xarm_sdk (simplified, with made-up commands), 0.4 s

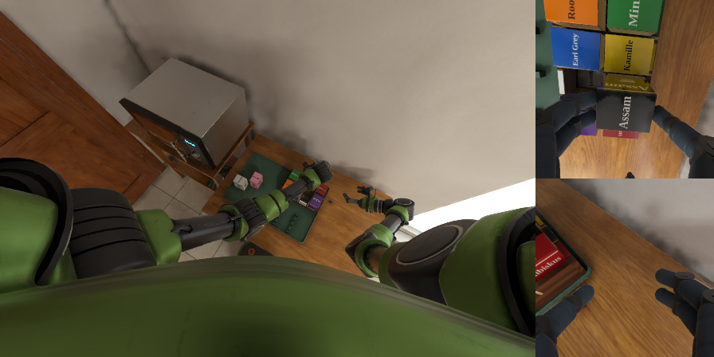R 455 -403 104, 66 30 -69, 42 -91 0, 66, tips 0 -42 145, 12 41 146, -12 41 146. L 488 -202 141, 0 0 -100, 90 -43 0, 56, tips 0 37 145, 12 -36 146, -12 -36 147. Base. Head 5 66. Camera 93 2 1017, 40 4 -91, 9 -100 0
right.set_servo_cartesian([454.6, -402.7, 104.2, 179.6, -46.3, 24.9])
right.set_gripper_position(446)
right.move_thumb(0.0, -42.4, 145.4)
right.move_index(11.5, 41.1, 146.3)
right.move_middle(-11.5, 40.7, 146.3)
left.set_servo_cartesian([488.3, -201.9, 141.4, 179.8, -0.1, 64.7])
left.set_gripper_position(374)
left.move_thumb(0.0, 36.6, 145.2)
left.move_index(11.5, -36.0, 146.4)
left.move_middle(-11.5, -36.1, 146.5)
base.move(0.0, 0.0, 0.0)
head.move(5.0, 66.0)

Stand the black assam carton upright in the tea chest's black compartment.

right.set_servo_cartesian([454.6, -402.8, 104.2, 179.6, -46.3, 24.9])
right.set_gripper_position(449)
right.move_thumb(0.0, -41.9, 145.4)
right.move_index(11.5, 41.4, 146.3)
right.move_middle(-11.5, 40.3, 146.3)
left.set_servo_cartesian([487.9, -201.5, 128.4, 179.8, -0.1, 64.6])
left.set_gripper_position(274)
left.move_thumb(0.0, 31.6, 144.7)
left.move_index(11.5, -31.5, 145.8)
left.move_middle(-11.5, -31.5, 145.9)
